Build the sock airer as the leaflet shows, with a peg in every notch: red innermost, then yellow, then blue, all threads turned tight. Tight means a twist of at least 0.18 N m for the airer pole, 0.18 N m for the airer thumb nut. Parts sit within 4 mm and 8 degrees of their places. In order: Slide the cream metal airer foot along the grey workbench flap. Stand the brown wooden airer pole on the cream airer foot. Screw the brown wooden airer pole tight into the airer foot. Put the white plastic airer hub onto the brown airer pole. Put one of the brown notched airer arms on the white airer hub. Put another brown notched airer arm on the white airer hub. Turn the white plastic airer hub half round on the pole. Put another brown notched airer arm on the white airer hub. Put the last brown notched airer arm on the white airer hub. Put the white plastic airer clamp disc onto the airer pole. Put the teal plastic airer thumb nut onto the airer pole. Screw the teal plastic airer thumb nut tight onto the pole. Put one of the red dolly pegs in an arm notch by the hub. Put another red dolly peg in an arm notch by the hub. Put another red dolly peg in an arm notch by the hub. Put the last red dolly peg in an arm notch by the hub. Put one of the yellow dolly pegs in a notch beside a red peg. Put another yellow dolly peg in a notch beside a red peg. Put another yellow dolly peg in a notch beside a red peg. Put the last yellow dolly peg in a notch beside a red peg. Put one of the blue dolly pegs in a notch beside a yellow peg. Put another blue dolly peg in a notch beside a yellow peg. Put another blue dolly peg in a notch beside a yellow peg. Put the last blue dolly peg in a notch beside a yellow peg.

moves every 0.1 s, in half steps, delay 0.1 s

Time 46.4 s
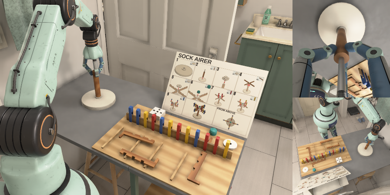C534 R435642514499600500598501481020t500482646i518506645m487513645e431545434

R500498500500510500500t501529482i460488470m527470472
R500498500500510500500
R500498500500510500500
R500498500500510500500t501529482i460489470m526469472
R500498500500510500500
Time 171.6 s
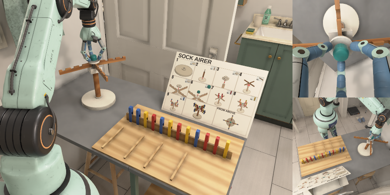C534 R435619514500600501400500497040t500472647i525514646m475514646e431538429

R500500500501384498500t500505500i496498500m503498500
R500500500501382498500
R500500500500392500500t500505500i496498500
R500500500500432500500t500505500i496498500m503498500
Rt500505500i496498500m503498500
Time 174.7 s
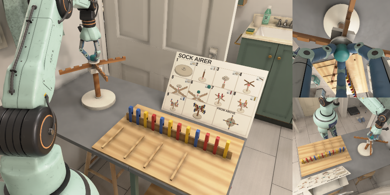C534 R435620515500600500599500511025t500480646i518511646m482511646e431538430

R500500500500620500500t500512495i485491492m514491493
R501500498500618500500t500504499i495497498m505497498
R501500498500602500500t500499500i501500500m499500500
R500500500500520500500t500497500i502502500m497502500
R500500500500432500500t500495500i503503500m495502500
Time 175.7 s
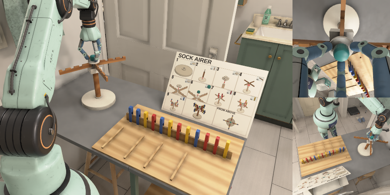C534 R435620515500600500599500515040t500472646i524514647m475514646e431538429

R500500500500382500500
R500500500500384500500
R500500500500384500500
R500500500500380500500
R500500500500380500500
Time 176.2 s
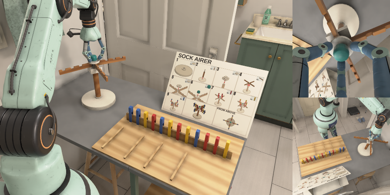C534 R435619514500600501529499596040t500472647i524514647m476514647e431538429

R500500500500384500500
R500500500498384499500
R500500500498380499500
R500502500500380500500
R500500500500380500500
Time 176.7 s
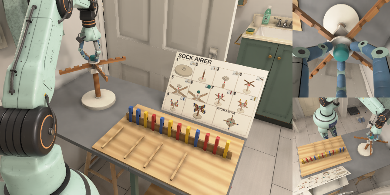C534 R435620514500600500427500568040t500472647i524514647m476514647e431538429

R500500500500384500500
R500500500500382500500
R500500500500380500500
R500500500500382500500
R500500500500382500500t500506500i496497500m505497500
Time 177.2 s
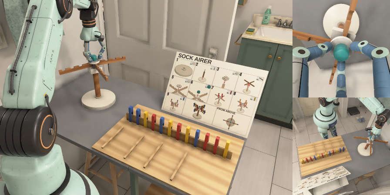C534 R435620514500600500407500464040t500472647i524514647m476514647e431538429

R500500500500382500500
R500500500500390500500t500506500i496497500m505497500
R500500500500432500500t500506500i495498500m505497500
Rt500500499i495498500m503498500
Ri498499500m501500499
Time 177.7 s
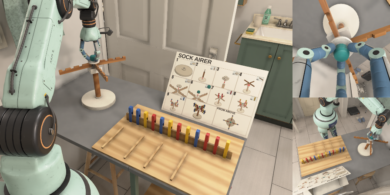C534 R435620515500600500466500406028t500479647i520511647m480511648e431538430

Rt500508496i493495496m510495495
R500500500500508500500t500514495i487492493m516492492
R500500500500550500500t500514495i486492493m517491492
R500498500500594500500i486492493
R500498500500614500500t500513495i485492492m516490492
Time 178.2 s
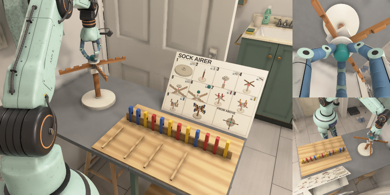C534 R435620515500600500444500417025t500480646i519510646m482511647e431538430

R500500500500618500500t500515494i483491491m517488490
R498500499500618500500t500516493i481490489m519487489
R498498499500618500500t500517492i480489488m520486488
R498500499500618500500
R500500500500620500500
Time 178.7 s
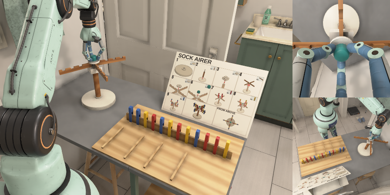C534 R435620515500600500401500514025t500480646i518510646m482510647e431538429

R500498500500620500500
R500498500500620500500
R500500500500618500500
R500500500500620500500
R500498500500620500500
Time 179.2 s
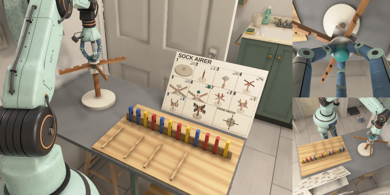C534 R435620514500600500469500595025t500480646i518510646m482510647e431538429

R500498500502618501500
R500498500502620501500
R500498500500620500500
R499500502500616500500
R500500500500618500500
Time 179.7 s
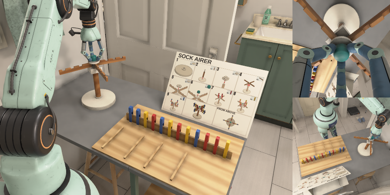C534 R435620514500600500572500569025t500480646i518510646m482510647e431538429

R500498500500618500500
R500498500500620500500
R500498500501620498500
R500498500501620498500t500513495i485492493m516490492
R500498500502616501500t500504499i495497498m506496498
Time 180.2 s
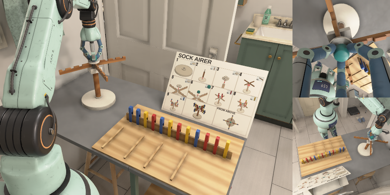C534 R435620515500600500594500465025t500480646i518510646m482510647e431538430

R500500500502602501500t500499500i501500500m499500500
R500500500500520500500t500497500i502501500m497501500
R500500500498430499500t500495499i504503499m496502499
R500500500500392500500t500494499i505504499m495503499
R500500500500380500500t500495500i505503500
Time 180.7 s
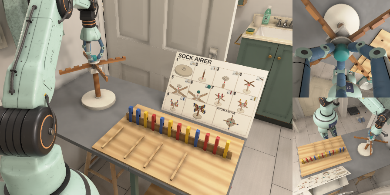C534 R435620515500600500587500451033t500476646i521512646m479512647e431538430

R501500498500382500500i502501500
R500500500500384500500m499501500
R500500500500382500500i499500500
R500500500500382500500
R500500500500382500500
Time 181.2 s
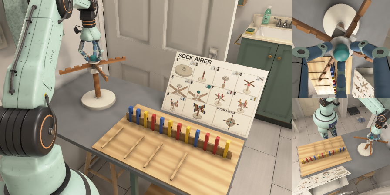C534 R435620514500600500583500556040t500472647i524514646m475514646e431538429

R500500500500382500500i500500501
R500500500500380500500
R500500500500382500500
R500500500500382500500
R500500500500384500500
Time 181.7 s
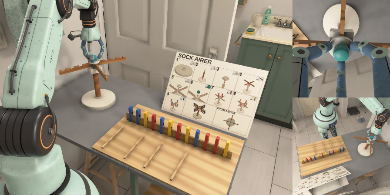C534 R435620514500600501486499599040t500472647i524514647m476514646e431538429

R500500500500380500500
R500500500500382500500
R500500500500382500500
R500500500501380498500
R500500500501384498500
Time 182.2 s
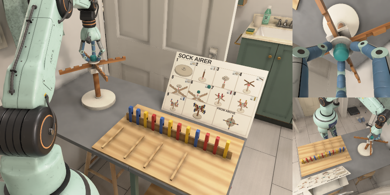C534 R435620515499600501405499531040t500472647i524514647m476514646e431538429

R500500500500380500500
R500502500498382499500
R500500500500382500500t500505500i495497500m504498500
R499500502500384500500
R500500500500392500500t500505500i495497500m504498500
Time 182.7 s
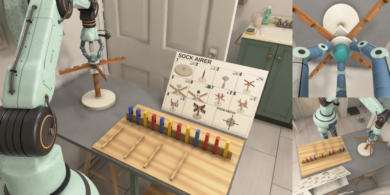C534 R435620515500600500431500428036t500474647i522513647m477514646e431538429

R500500500500430500500t500505500i495497500m504497500
R500498500500474500500t500505500i495497499m504497500
Rt500501500i499499499m504497500
Rt500504498i494496497m504498498
R500500500500508500500t500511494i485491492m513493493
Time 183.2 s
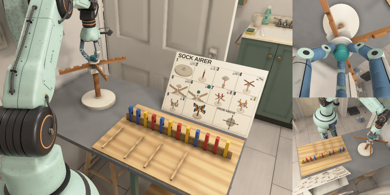C534 R435620515500600500467500406028t500478647i519512647m481511647e431538430

R500500500500546500500t500520490i475485485m522487486
R500500500501588498500t500523488i471483481m526485483
R500498500501608498500t500523488i470483480m527484482
R500498500502610501500t500526486i467481476m530482479
R500498500502610501500t500529483i464480472m533480475
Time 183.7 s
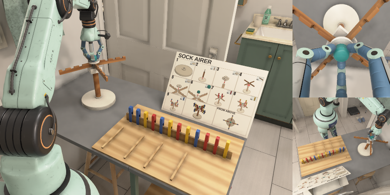C534 R435620515500600500416500445024t500480646i518510646m483511646e431538429

R500498500500610500500t500530482i463479470m534479473
R500498500500610500500
R500498500500610500500
R500498500500610500500
R500498500500610500500
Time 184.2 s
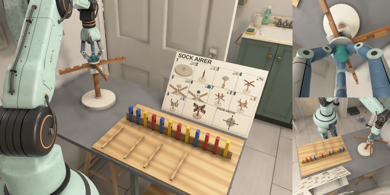C534 R435620514500600500410500544024t500480646i517510646m483510646e431538429

R500498500500612500500
R500498500500608500500
R500498500502610501500
R500498500502610501500
R500498500500612500500
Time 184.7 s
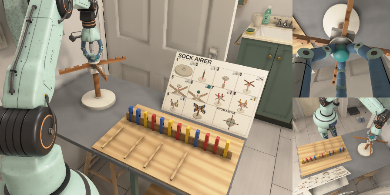C534 R435620514500600501493499600024t500480646i517510646m483510646e431538429

R500498500500608500500
R500498500500608500500
R500498500500612500500
R500498500500612500500
R500498500500612500500
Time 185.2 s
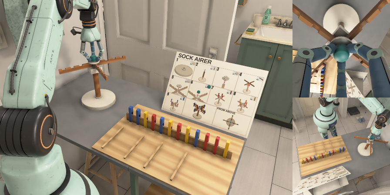C534 R435620515500600500582500557024t500480646i517510646m483510646e431538429

R500498500500610500500
R500498500500604500500
R500498500500580500500t500527484i466480474m532481476
R500498500500552500500t500522488i472484481m525484483
R500498500500540500500t500523488i470484480m526483482
